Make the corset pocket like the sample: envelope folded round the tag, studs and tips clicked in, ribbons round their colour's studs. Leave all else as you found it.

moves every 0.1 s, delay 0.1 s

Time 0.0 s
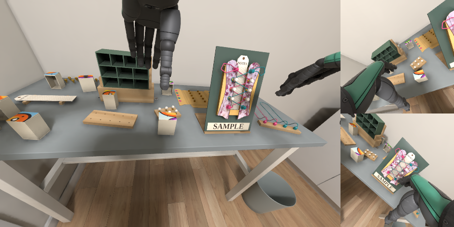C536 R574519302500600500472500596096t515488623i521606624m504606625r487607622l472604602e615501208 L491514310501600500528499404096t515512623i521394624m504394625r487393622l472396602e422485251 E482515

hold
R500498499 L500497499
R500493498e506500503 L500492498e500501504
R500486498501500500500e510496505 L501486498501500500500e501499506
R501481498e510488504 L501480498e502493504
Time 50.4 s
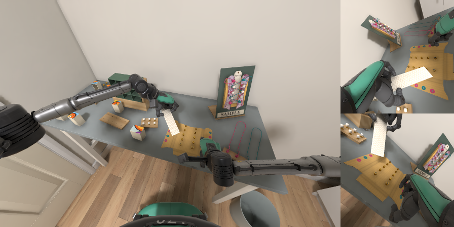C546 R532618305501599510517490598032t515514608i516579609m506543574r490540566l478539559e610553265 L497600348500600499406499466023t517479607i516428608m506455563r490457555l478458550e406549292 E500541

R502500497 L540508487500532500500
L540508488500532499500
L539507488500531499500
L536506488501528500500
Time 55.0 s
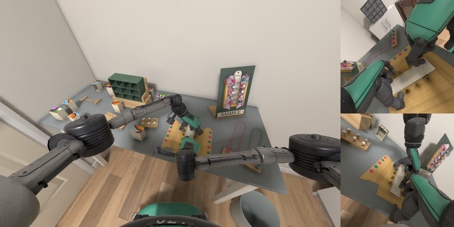C546 R513622311503599510533490594032t515514608i516579609m506543574r490540566l478539559e588566281 L523628340500600500405500531036t515488612i515418612m506457574r490459566l478461560e442562296 E500541

R501501500
L501500500
hold
hold
hold
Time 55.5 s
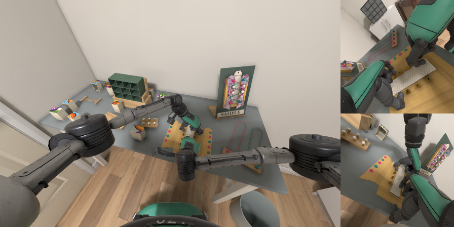C546 R513622311503599510533490594032t515514608i516579609m506543574r490540566l478539559e588566281 L523628340500600500405500531036t515488612i515418612m506457574r490459566l478461560e442562296 E500541

R501505502 L500498504t501494494i501506495
R502510504 L501497508t502489494i502511495
R502512503 L502497511t502489496i502511497
R502511502500499500500 L502498511t501489499i501510499
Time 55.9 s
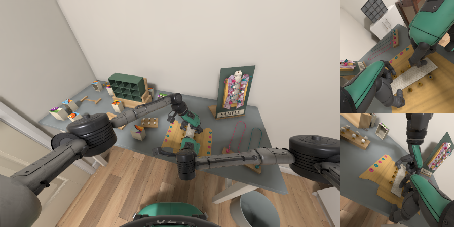C546 R514626312503599509533490594032t515514608i516579609m506543574r490540566l478539559e588567280 L524627343500600500405500531021t517479606i517428608m506457574r490459566l478461560e445561296 E500541

R501509501 L501500510t501492500i501505500
R500507500 L501502508t500499500i500501500
L501504505t500500499i501506498m500500498r500500499l501500499e509496500
R500501500 L500506502t500504500i500502500m500499500r500501500l501500500e504496501
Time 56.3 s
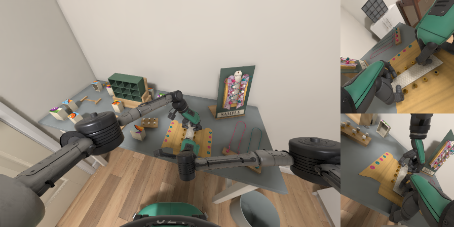C546 R514629313503599509532490594032t515514608i516579609m506543574r490540566l478539559e588568280 L524628347500600500405500531013t517473606i518434607m506457574r490459566l478461559e450560296 E500541

L500507500t500498500e502498500
L500507500t501491497i501507497m500500499r500500499l500500499e503500499
Lt500499500i500500501m500500501r500499500l500500501e502500499
L500501500t500498499i500502499m500501500l500500501
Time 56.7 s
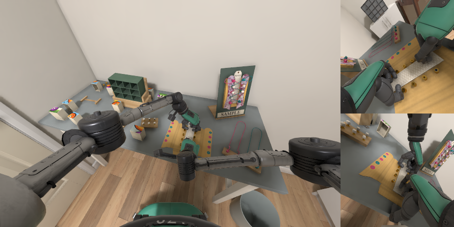C546 R514629313503600509532490594032t515514608i516579609m506543574r490540566l478539559e588568280 L524631347500600500405500531006t518469605i518439606m506457573r490460565l479461559e452559296 E500541

Lt500503502i499496502m500500501r500500501
L500500500t500501501
hold
L500503500i500499500
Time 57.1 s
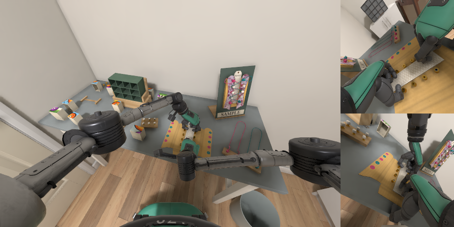C546 R514629313503600509532490594032t515514608i516579609m506543574r490540566l478539559e588568280 L524631347500600500405500531010t517471606i518436608m506457574r490460566l479461560e452559296 E500541

L499506500
L499507500
L499508500500500500500
Rt501500500 L498509500i499499502
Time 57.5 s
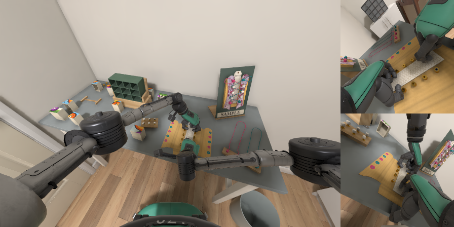C546 R514629313503599510532490594032t515514608i516579609m506543574r490540566l478539559e588568280 L524631347500600500405500531010t517471605i518436606m506457574r490460566l479461560e453559297 E500541

L498510500
Lt500501502
Li499498503
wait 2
R501500503 L498511500t501502503i499498504
R501500505
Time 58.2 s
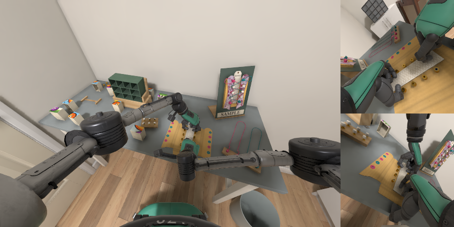C546 R514629313503599510532490594031t516515608i516579609m506543574r490540566l478539559e589568280 L525631347501600500405501531009t517470605i518436607m506457574r490460566l479461560e453559297 E500541

R502500506t499500500
R502500506 Li499497504
R502501506 Lt501502503
R502501506e500496503
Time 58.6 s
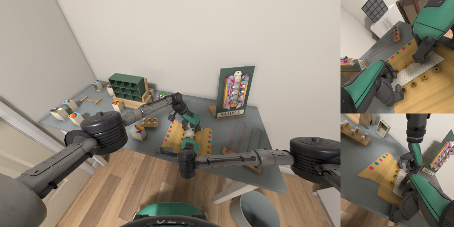C546 R515629315503599510532490594032t515514608i516579609m506543574r490540566l478539559e589567280 L525631347501600500405501531009t517471606i518436607m506457574r490460566l479461560e453559297 E500541

Li499496504
R502500505t500501500 Lt501503503
R502495506
R503490507
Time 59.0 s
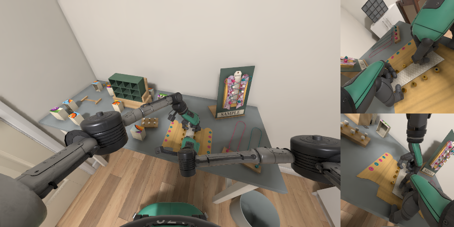C546 R515628316503600509532490594034t516512609i516579609m506543574r490540566l478539559e589566281 L525631348501600500405501531009t517471606i518436607m506457574r490460566l479461560e453559297 E500541

R503488509t500503499 Li498495504
R504489511t500504498
R505492514
R506496517t500505498
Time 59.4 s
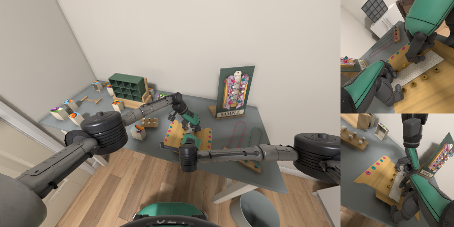C546 R516623318503600509531490594033t516513608i516579609m506543574r490540566l478539559e591564282 L525631348501600500405501531009t517470606i518436607m506457574r490460566l479461560e453559297 E500541

R506501518500501500500
R506504516499501500500 Li498494505
R504504512497500501500t500499501 Lt501504503
R504505510496500502500t500498501
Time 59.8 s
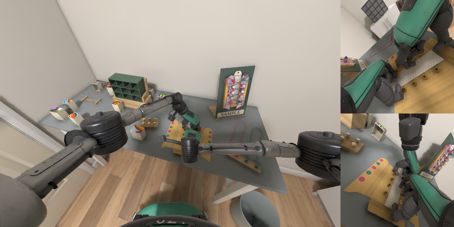C546 R518624324503600507532492594030t516517608i516579609m506543574r490540566l478539559e591563281 L525631347501600500405501531009t517471606i518436607m506457574r490460566l479461560e453559297 E500541

hold
R501502503 Li498493505
L497511500
Li498492505
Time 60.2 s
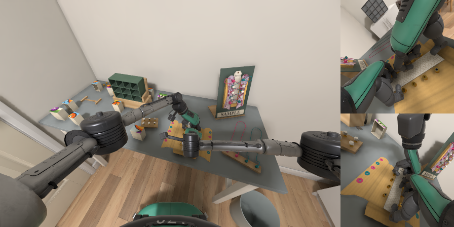C546 R518625325501600505532494594031t516515608i516579609m506543574r490540566l478539559e592562281 L525631347501600500405501531010t517471606i518436607m506457574r490460566l479461560e453559297 E500541

Lt502504503
hold
Li498492505
R500501502 L498511500
Li498491505
Lt502505503
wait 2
R494500482502500499500e495503501
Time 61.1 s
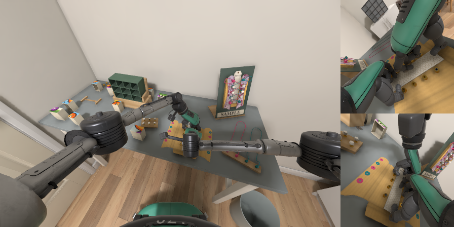C546 R518625325501600505532494594031t516515608i516579609m506543574r490540566l478539559e592563281 L525631347501600500405501531010t517471606i518436607m506457574r490460566l479461560e453559297 E500541

R488501465504500498500e491509501 Li498490505
R489505470504500499500
R494510485l501500500
R499511496 Lt501505502i498492505
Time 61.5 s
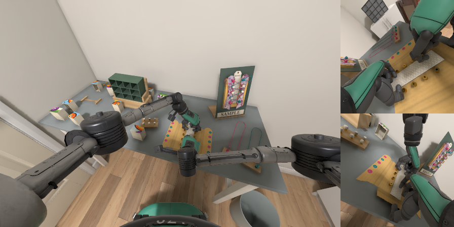C546 R514627314503599510532489594031t516515608i516579609m506543574r490540566l478539559e589566281 L525631348501600500405501531012t518471607i517433608m506457574r490460566l479461560e453559297 E500541

R501510500 Lt500500499i500500501r500500499l500500499
R500507501 Lt500495498i501506498m500500498r500500497l500500498
Lt500491497i501510497m500500497l501500497
R500501502 Lt501488496i502512496m500500497r500500497
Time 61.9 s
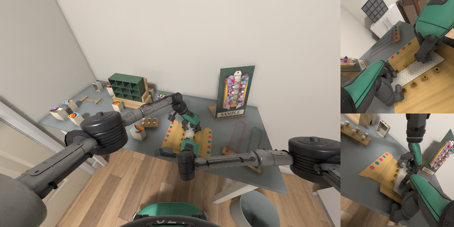C546 R514629314503599510532489594031t515515608i516579609m506543574r490540566l479539559e588567280 L525631347501600500405501531006t517468604i518437605m506457572r490460564l479461558e453560297 E500541

R501500503t501499501 L497510500t501492498i501508498m500500497r500500497l501499497
R501500505 L497510500t500497501i500503501m500500497r500500497
R501501505 L498510499t500503502i499498503m500500497r500500497l500500498
R502501505 Lt500506503i499495504m500500497r500500497l500500498
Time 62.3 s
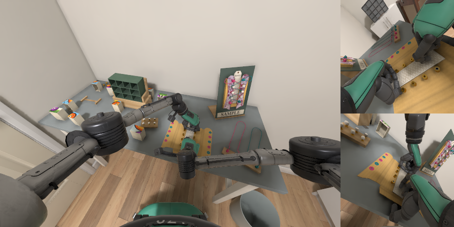C546 R514629315503599510532490594032t516515608i516579609m506543574r490540566l479539559e588567281 L525632347501600500405501531000t518460602i519445602m506457568r490460561l479460555e454560296 E500541

R502501505t500499500 L497511500t500507504i499494505m500500497l500500498
R502501505 L497512500500500501500t500507504i499493505r500499498l500499498
R502500504 Lt500508504m500499499r499498500l500499500
R501496504 Li498492505m500499501l500500501
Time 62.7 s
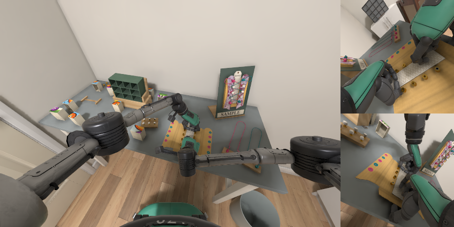C546 R515629316503599510532490594033t516514608i516579609m506543574r490540566l479539559e589567281 L525632348501600500405501531000t518462601i520444602m506456565r490459558l479459553e454560296 E500541

R501491504 Lm500500503r500500502l500501502
R502488506t500501500 Lt500507505m500500504r500501503l500501502
R503489508 L497512499l501501502
R503492511e502492504 Lm500500503r500500502l501500502
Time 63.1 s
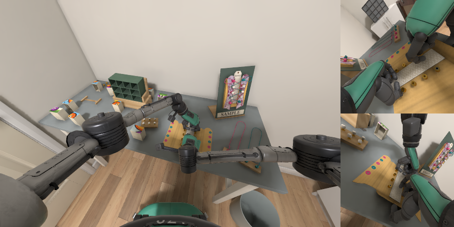C546 R516624318503599510532489594033t516514609i516579609m506543574r490540566l479539559e590565281 L525632348501600500405501531000t518464601i519443602m506456569r490459561l478460555e454560296 E500541

R504495513 Lr500500502
R505498514499500500500t500502499 Lm500500502l500500502
R505501514498500500500
R504504513497500501500 Lr500500501
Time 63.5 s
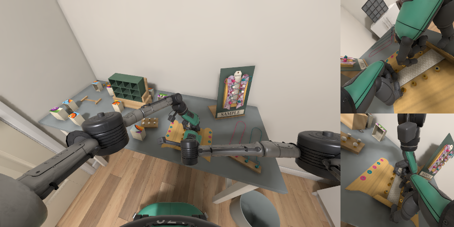C546 R517623323503600509532490594032t516514608i516579609m506543574r490540566l479539559e591562282 L525632348501600500405501531000t518464602i519443602m507456571r490459563l479461558e454560296 E500541

R503506510496500502500t499501499 Lm500500501
R502504507497500501500
R502503504 Lr500500501
hold
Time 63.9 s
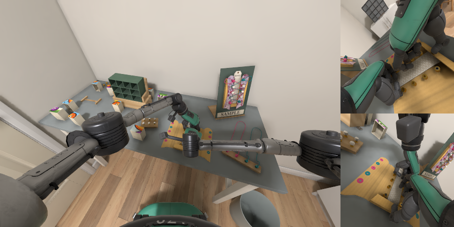C546 R518624325502600505532495595032t515514608i516579609m506543574r490540566l479539559e592562282 L525632348501600500405501531000t518464602i519443602m507456572r490459564l478461558e454560296 E500541

Rt500501500
hold
R501503502499500500500
R501506502497500501500
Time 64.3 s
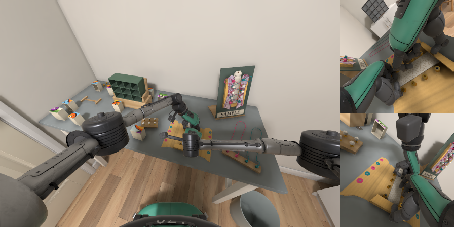C546 R518625325502600505532495595031t516515608i516579609m506543574r490540566l479539559e592562282 L525632348501600500405501531000t518464602i519443602m507456572r490459565l479461558e454560296 E500541

R501508502495500502500t499501501
R501508501494500502500
R501507500493500502500
R500507500492500502500
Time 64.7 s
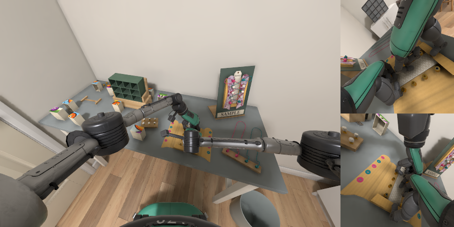C546 R518627325499600496532504595030t516516608i516579609m506543574r490540566l479539559e592562281 L525632348501600500405501531000t518464602i519443602m507456572r490459565l479461558e454560296 E500541

R500506501493500502500t500498501
hold
hold
Rt500497501
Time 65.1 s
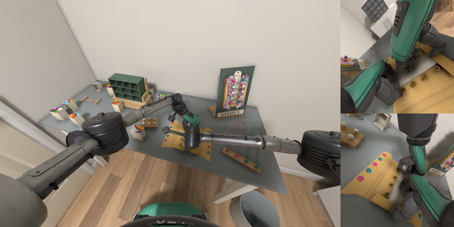C546 R518628325497600491532510594030t515516608i516579608m506543574r490540566l479539559e592562281 L525632348501600500405501531000t518464602i519443602m507456572r490459565l479461558e454560296 E500541

Rt500497500i500501501
R500505500
R500508499
R499510498
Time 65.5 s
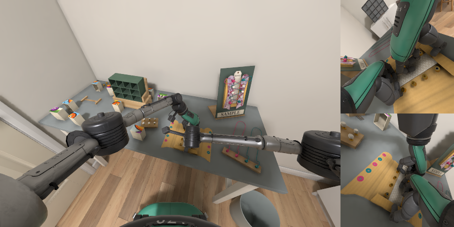C546 R518628325497600491532509594031t516515608i516578607m506543574r490540566l479539559e592562281 L525632348501600500405501531000t518464602i519443602m507456572r490459565l479461558e454560297 E500541

R499512498t500498501
R499514497i499502503
R499515497i499503504
R499516497
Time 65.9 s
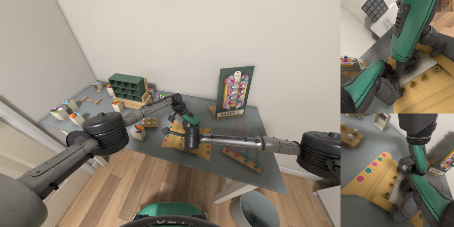C546 R518629326496600492533509594031t515514608i516578606m506543574r490540566l479539559e592563282 L524632348501600501405501531000t517464602i519443602m507456572r490459565l479461558e454560297 E500541

Ri499504505
hold
Ri499505506
hold
R499517496 L499497502t500508505i498492506m500500501
R499518496497499500500t501499502i499506506 L498488501t499511506i498486507r500500501l500500501
Ri499507507 L496482502t498516504i497483504m500500502
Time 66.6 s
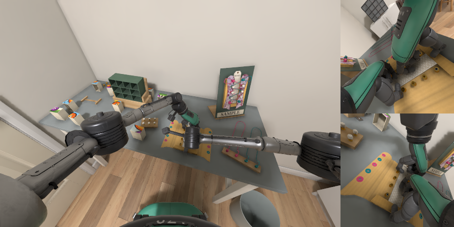C546 R518628326496600493533508594032t515514608i516577607m506543574r490540566l479539559e592563281 L524629348500600500405500531011t517471606i517434608m507456573r490459565l478461558e452559297 E500541

R498517496t501500502i498508507 L490481504500500499500t498513503i498487501l500500501
L479486508500500498500t499510501
Ri498509507 L464495514499500496500
R499517496 L455501517499500495500t500502499
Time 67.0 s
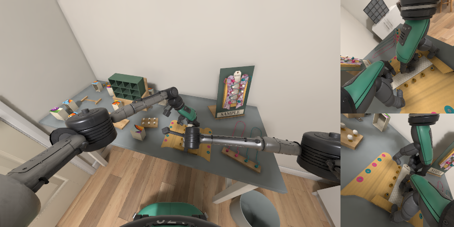C546 R518628326496600493533508594031t515514608i516577608m506543574r490540566l479539559e592563281 L515623350503600501405503531031t516485609i516421609m507456574r490459565l478461559e441558299 E500541

L455504517499500496500e475501498
Ri498509506 L464508513500500497500e484500499
Ri498510506 L478515509500500498500e496503499
L490518505
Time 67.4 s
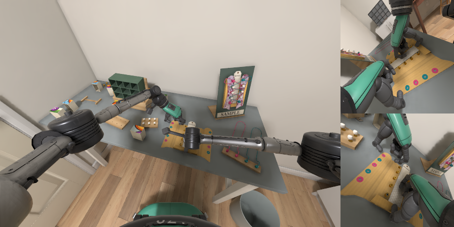C546 R518628326496600493533507594031t515514608i516578608m506543574r490540566l479539559e592563281 L500627355508600501405508531032t516485608i516421609m507456574r490459565l478461559e434560298 E500541

L498515503
Rt502500501i498510506 L500509503
Ri498511506 L500506502
L500504502
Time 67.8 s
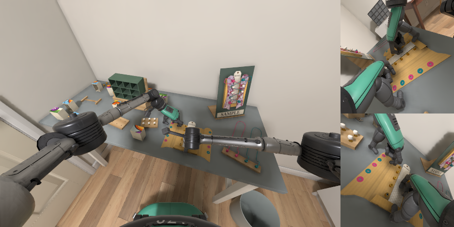C546 R518628326496600493533507594031t515514608i516578608m506543574r490540566l479539559e592563281 L500630356508600500405508531032t516485608i516421609m507456574r490459565l478461559e436561297 E500541

hold
hold
Ri498511506
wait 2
Ri498512506
hold
L499503504
hold
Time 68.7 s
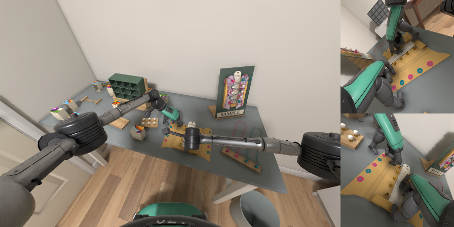C546 R518628326496600494533507594031t515515608i516578608m506543574r490540566l479539559e592563281 L500631356508600501405508531032t516485608i516421609m507456574r490459565l478461559e437561298 E500541

Ri498512505 L500503503
hold
Rt502499500
Rt503498500
L501503502t500501501
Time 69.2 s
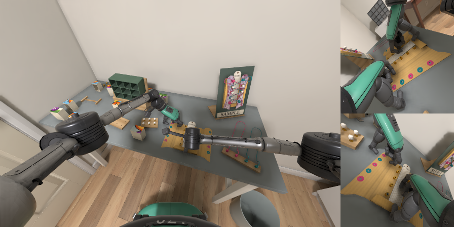C546 R518628326496600494533507594031t515515608i516579607m506543574r490540566l479539559e592563281 L500631356508600501405507531032t516485608i516421609m507456574r490459565l478461559e438561298 E500541

Ri498512506 L502503502
R499517497 L504503501
Rt502499501 L505504501t499500501
L505504500
